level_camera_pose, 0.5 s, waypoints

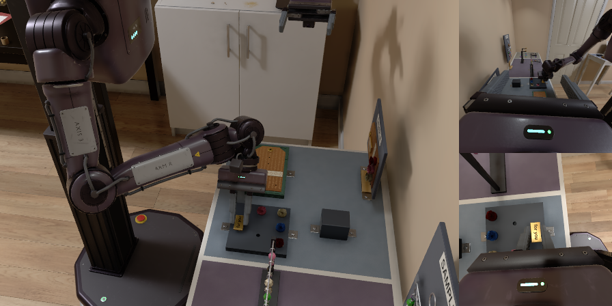R 8 857 717, -9 85 -52, -99 0 16, 21. L 184 569 1103, -24 7 -97, -97 5 25, 110. Camera 893, -1 67 74, 100 2 0
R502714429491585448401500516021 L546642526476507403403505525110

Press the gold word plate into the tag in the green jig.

R504709433506585447401500490000
